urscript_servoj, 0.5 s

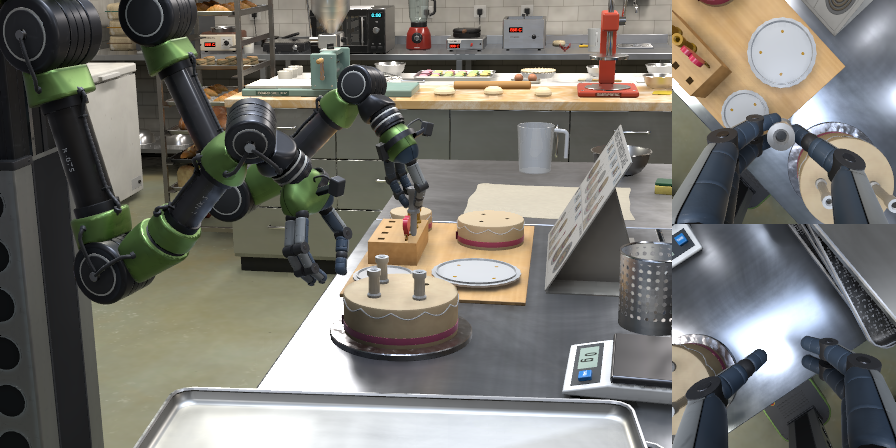R joints 12 8 131 33 -104 119, 520 -271 202, 30 -17 -94, -50 -87 0, 37, tips 0 -27 145, 12 27 146, -12 27 146. L joints -5 16 119 13 -96 136, 583 186 201, 21 25 -95, 67 -74 -5, 8, tips 0 13 145, 12 -12 147, -12 -12 147. Torso joints 646. Base. Camera 849 -1681 656, -21 94 -26, 98 21 -2
servoj([0.2123, 0.1361, 2.2803, 0.5786, -1.8152, 2.0725]) # right
rq_move(181) # right
set_thumb([0.000, -0.027, 0.145]) # right
set_index([0.012, 0.027, 0.146]) # right
set_middle([-0.012, 0.027, 0.146]) # right
servoj([-0.0924, 0.2853, 2.0810, 0.2329, -1.6799, 2.3769]) # left
rq_move(239) # left
set_thumb([0.000, 0.013, 0.145]) # left
set_index([0.012, -0.012, 0.147]) # left
set_middle([-0.012, -0.012, 0.147]) # left
set_torso([0.646])
set_base([0.000, 0.000, 0.0000])

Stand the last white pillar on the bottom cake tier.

servoj([0.2131, 0.1358, 2.2808, 0.5799, -1.8154, 2.0725]) # right
set_index([0.012, 0.026, 0.147]) # right
set_middle([-0.012, 0.026, 0.147]) # right
servoj([-0.3433, 0.3943, 1.8410, 0.1312, -1.5263, 2.4983]) # left
rq_move(255) # left
set_thumb([0.000, 0.004, 0.142]) # left
set_index([0.012, -0.003, 0.143]) # left
set_middle([-0.012, -0.005, 0.144]) # left
